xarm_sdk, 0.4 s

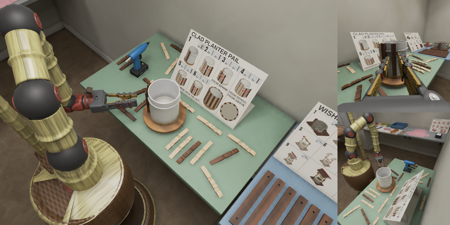R 370 82 152, 74 -67 1, -67 -74 0, 27. Base. Camera 23 -472 1001, 40 38 -83, 69 -72 0
arm.set_servo_cartesian([370.2, 81.6, 151.6, 0.5, -89.5, 137.4])
arm.set_gripper_position(177)
base.move(0.0, 0.0, 0.0)

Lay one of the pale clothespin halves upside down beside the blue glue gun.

arm.set_servo_cartesian([366.7, 74.9, 154.9, 178.9, -88.5, -44.1])
arm.set_gripper_position(261)
